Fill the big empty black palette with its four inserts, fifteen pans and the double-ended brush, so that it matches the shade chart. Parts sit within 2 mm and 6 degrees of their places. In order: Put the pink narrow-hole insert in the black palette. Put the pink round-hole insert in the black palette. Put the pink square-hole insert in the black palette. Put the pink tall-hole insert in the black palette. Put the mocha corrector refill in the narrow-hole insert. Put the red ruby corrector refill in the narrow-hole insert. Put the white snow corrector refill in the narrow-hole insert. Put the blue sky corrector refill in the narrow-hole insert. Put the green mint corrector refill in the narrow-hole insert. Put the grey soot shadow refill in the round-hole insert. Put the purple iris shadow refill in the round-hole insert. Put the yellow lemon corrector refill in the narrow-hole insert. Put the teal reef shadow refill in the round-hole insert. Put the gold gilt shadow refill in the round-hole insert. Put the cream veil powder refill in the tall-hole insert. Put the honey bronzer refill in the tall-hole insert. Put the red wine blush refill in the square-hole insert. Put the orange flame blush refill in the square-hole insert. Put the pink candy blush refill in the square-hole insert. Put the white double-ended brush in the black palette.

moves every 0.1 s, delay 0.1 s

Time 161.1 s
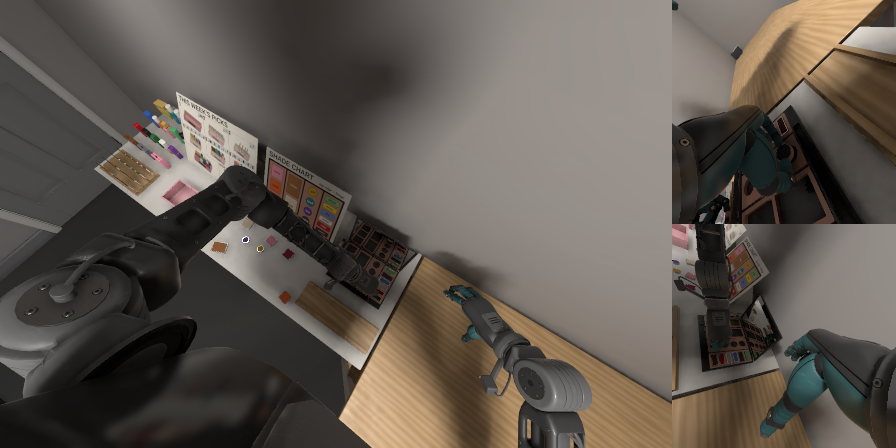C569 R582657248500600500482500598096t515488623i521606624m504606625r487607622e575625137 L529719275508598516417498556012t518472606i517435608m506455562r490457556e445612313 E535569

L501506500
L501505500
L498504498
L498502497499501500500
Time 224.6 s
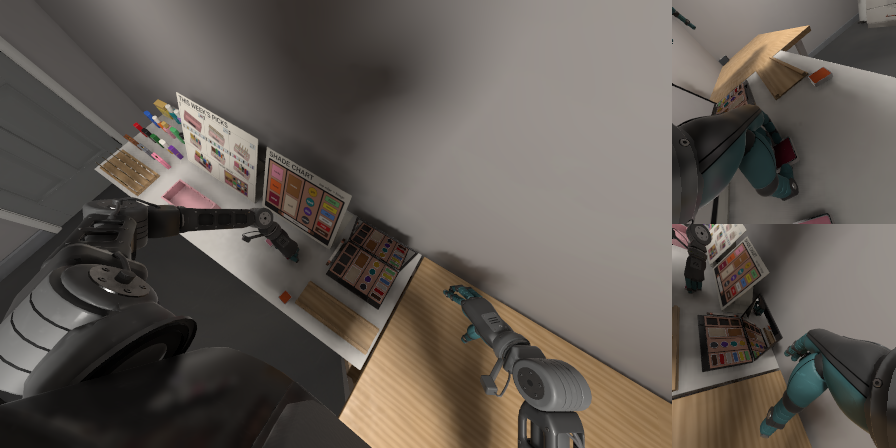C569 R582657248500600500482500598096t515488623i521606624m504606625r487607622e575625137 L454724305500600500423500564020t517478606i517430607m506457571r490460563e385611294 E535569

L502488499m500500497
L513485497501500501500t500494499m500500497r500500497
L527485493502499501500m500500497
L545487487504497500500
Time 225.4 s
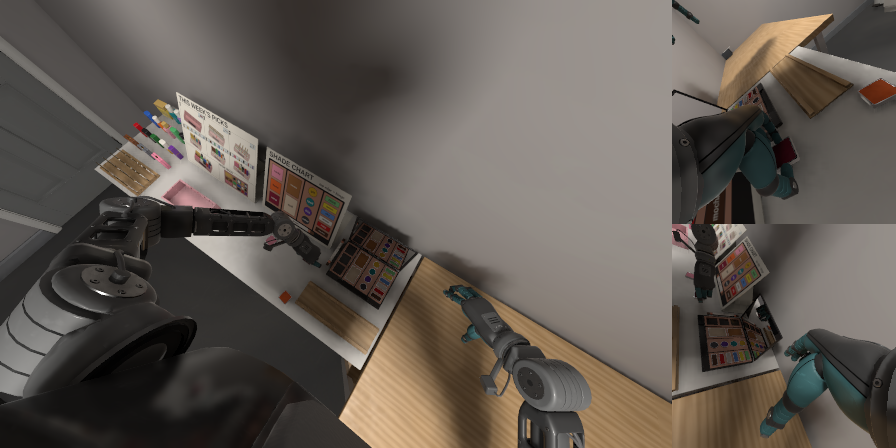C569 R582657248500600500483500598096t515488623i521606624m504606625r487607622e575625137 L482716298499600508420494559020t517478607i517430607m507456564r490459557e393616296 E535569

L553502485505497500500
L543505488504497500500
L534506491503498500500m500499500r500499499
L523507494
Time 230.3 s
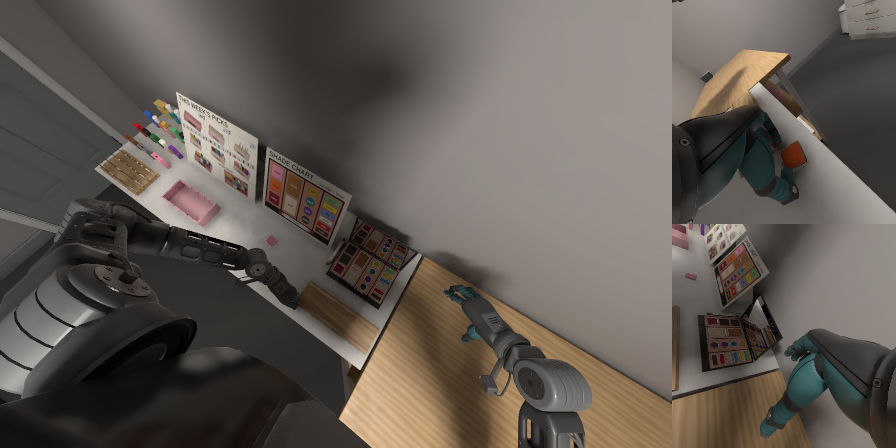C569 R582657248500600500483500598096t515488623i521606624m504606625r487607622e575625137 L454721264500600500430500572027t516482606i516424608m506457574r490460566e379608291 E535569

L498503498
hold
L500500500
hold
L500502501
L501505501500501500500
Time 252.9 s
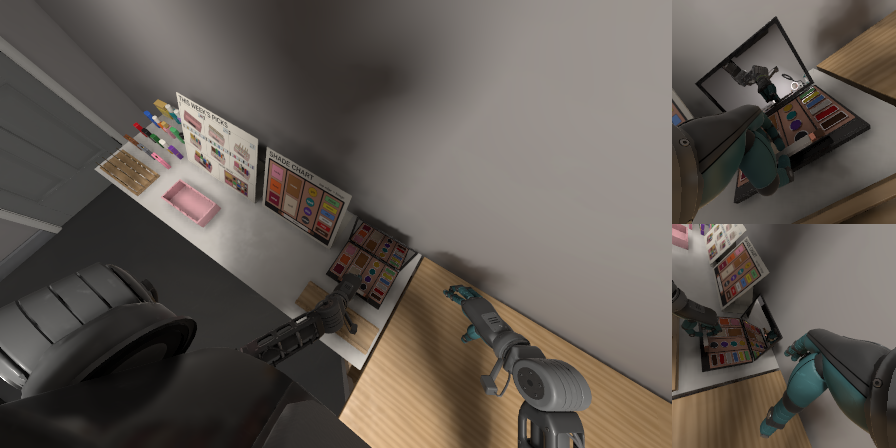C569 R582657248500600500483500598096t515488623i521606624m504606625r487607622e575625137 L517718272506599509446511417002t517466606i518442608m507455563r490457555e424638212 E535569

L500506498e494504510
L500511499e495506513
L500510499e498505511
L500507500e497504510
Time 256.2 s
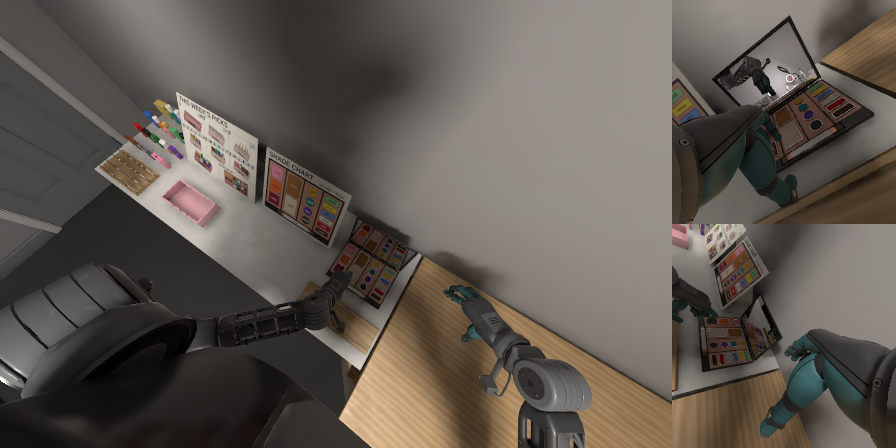C569 R582657248500600500482500598096t515488623i521606624m504606625r487607622e575625137 L499705271501600501444502417039t514490615i515416616m507457574r490460566e399638234 E535569

L450471500
L450474500
L454480500499501501500
L461485500
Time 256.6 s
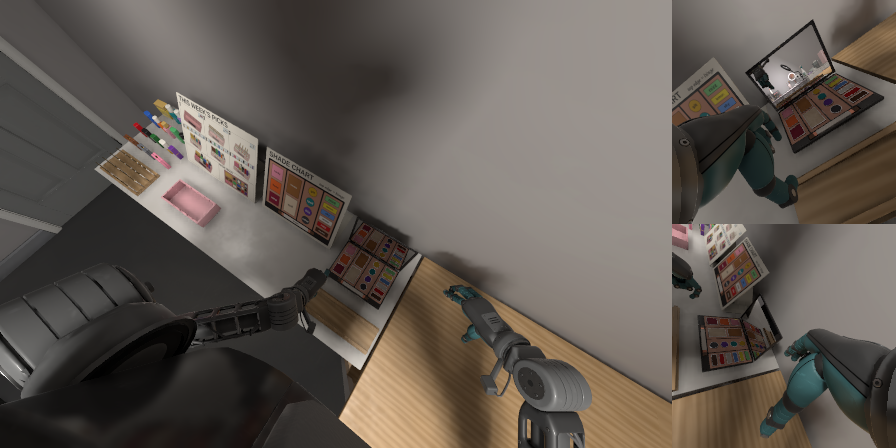C569 R582657248500600500482500598096t515488623i521606624m504606625r487607622e575625137 L482696271501600500444500417039t515490615i515416616m507457574r490460566e380625235 E535569

L471492501
L480497499
L490500500
hold
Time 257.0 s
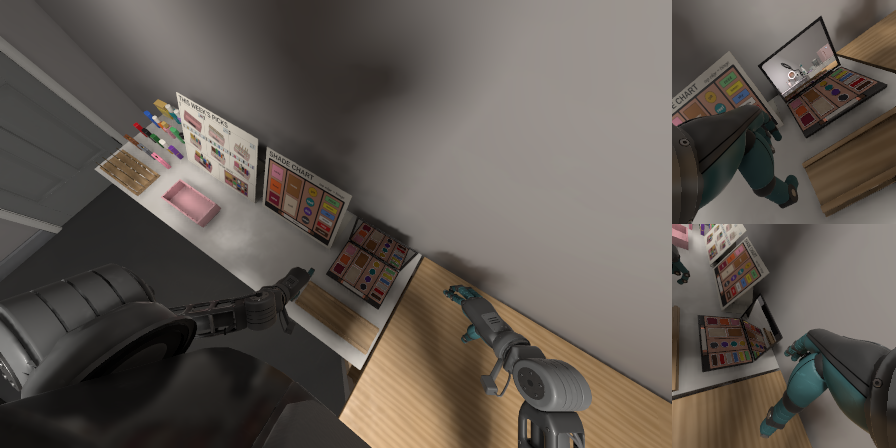C569 R582657248500600500482500598096t515488623i521606624m504606625r487607622e575625137 L473694271500600500444500417039t515490615i515416616m507457574r490460566e373618237 E535569

hold
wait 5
L499500500
hold
hold
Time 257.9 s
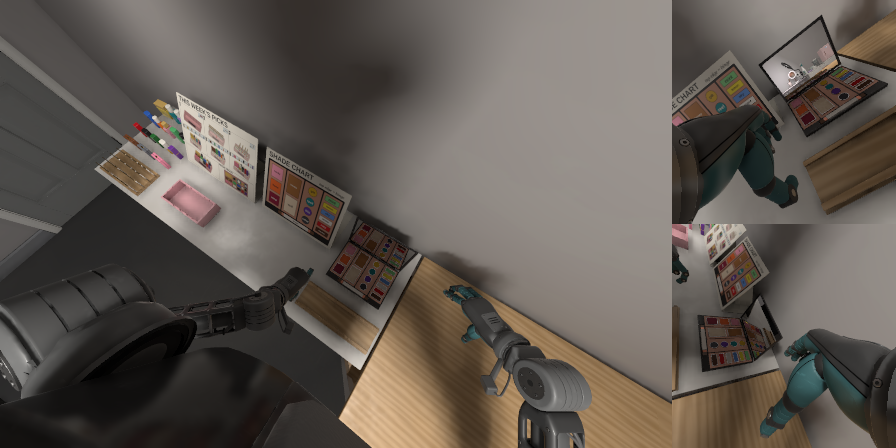C569 R582657248500600500482500598096t515488623i521606624m504606625r487607622e575625137 L473694271500600500444500417039t515490615i515416616m507457574r490460566e373618237 E535569

hold
hold
hold
hold
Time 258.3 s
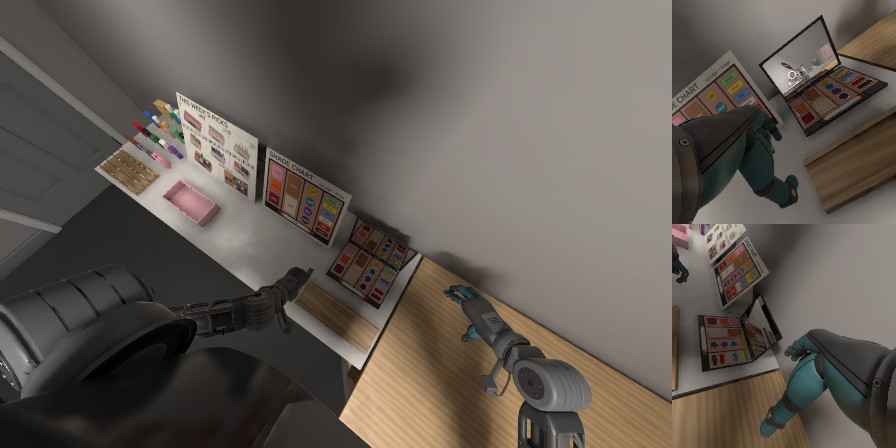C569 R582657248500600500482500598096t515488623i521606624m504606625r487607622e575625137 L473694271500600500444500417039t515490615i515416616m507457574r490460566e373618237 E535569

hold
hold
hold
hold
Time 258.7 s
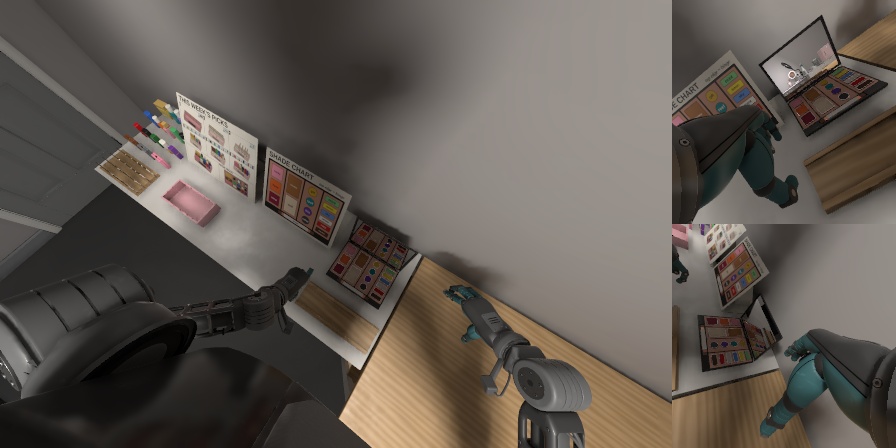C569 R582657248500600500482500598096t515488623i521606624m504606625r487607622e575625137 L473694271500600500444500417039t515490615i515416616m507457574r490460566e373618237 E535569

done
